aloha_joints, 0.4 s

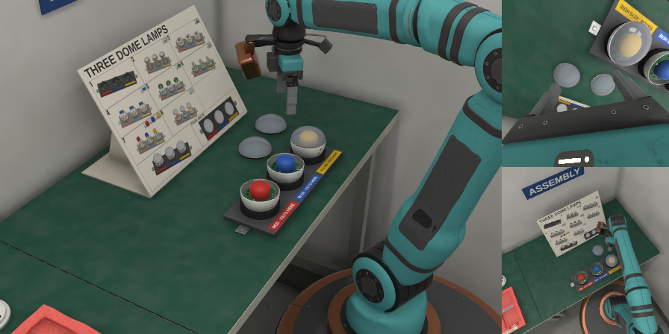R joints 3 -21 124 0 78 -62, 431 -18 914, 0 0 -100, -86 51 0, 97. Camera -503 890 1612, 63 -54 -57, -65 -76 0
[0.051, -0.374, 2.159, 0.003, 1.357, -1.085, 0.88]

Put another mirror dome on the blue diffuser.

[0.075, -0.253, 2.126, 0.001, 1.265, -1.108, 0.88]
